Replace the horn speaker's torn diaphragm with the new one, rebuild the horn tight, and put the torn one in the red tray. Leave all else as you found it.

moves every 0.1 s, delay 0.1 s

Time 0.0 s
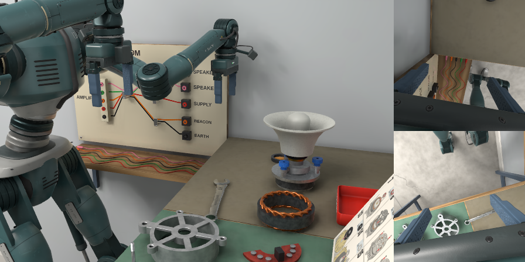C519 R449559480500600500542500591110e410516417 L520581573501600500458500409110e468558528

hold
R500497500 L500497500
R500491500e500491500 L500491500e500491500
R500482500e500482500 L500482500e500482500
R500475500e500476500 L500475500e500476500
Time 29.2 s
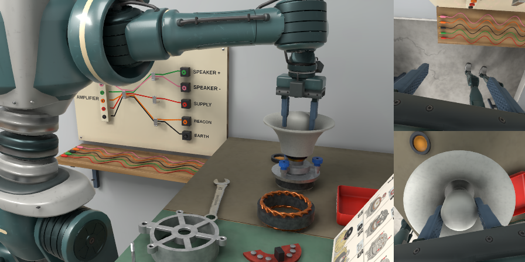C519 R561583499500600500593500463057e541515427 L386562602500600501586500449110e426539546

R500499500500440499500e500498501
R500499500499440499500
R500499500500440499500
R500499500500440499500
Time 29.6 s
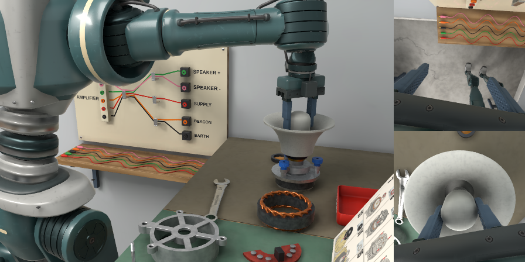C519 R561583499499600500589500546057e541515427 L386562602500600501586500449110e426539546

R500499500500440499500
R500499500500441499500e500498501
R500499500500441499500
R500498500500440499500
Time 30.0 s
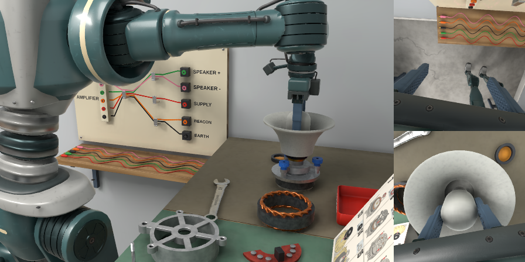C519 R561583498500600500524500597057e541515427 L386562602500600501586500449110e426539546

R500498500500440500500
R500498500500440500500
R500498500500444499500e500498501
R500500500500464499500
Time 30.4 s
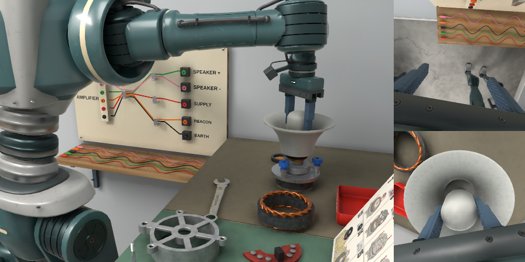C519 R561582498500600500443500582057e541515427 L386562602500600501586500449110e426539546

R500500500500486500500
hold
hold
R500491500
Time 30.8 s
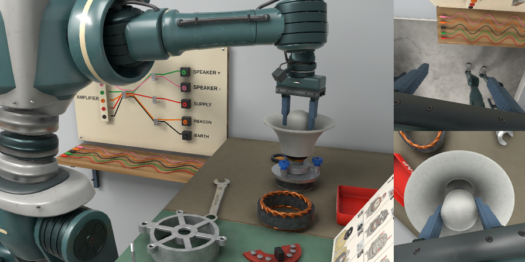C519 R561582498500600500420500559057e541515427 L386562602500600501586500449110e426539546

R500480500
R500466500
R499455500
R499447500
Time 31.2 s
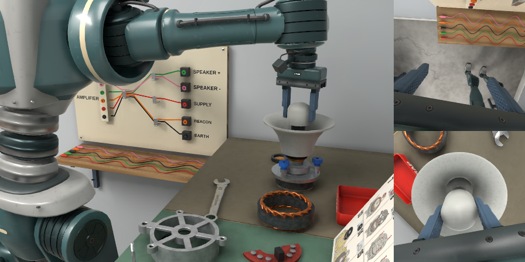C519 R561575498500600500420500560057e541513426 L386562602500600501586500449110e426539546

R497444500
R486452499
R473466498
R460491496e498498492
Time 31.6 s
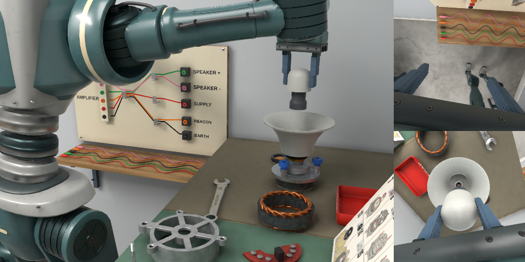C519 R559554498500600500420500560057e540509426 L386562602500600501586500449110e426539546

R453514495e498503489
R448526495e498505489
R448527495
R447526495
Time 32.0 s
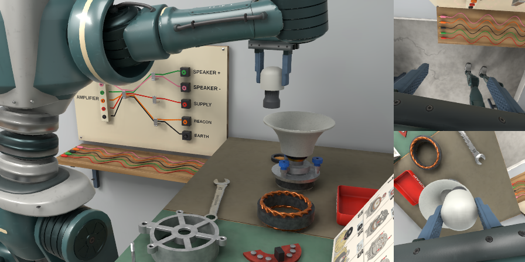C519 R540556496501600500420501560057e540510422 L386562602500600501586500449110e426539546

R447527495
R448527495
R449527495
R451531495
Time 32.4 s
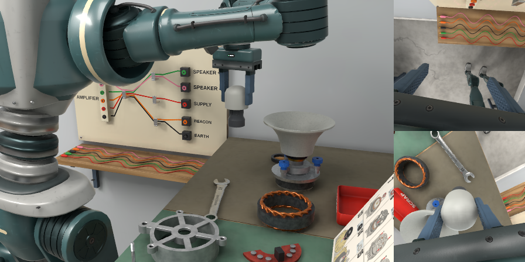C519 R518567494501600500420501560057e540512423 L386562602500600501586500449110e426539546

R455536496
R469544497e504506522
R484552499e504509519
R495556499
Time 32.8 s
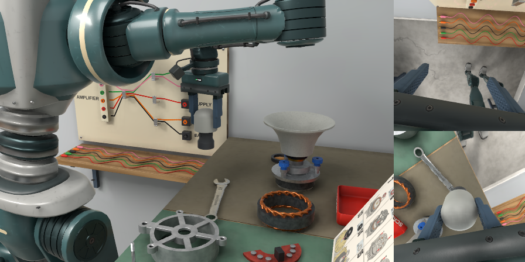C519 R501581492501600500420501560057e542513431 L385562602500600501586500449110e426539546

R499554499
R500545500
R500533500
R500520500
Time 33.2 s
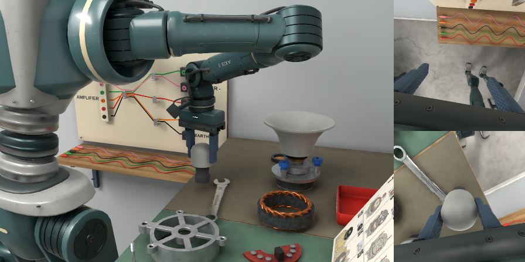C519 R499603492500600500420500560057e543520438 L386562602500600501586500449110e426539546

R500511500
R501504500
hold
hold
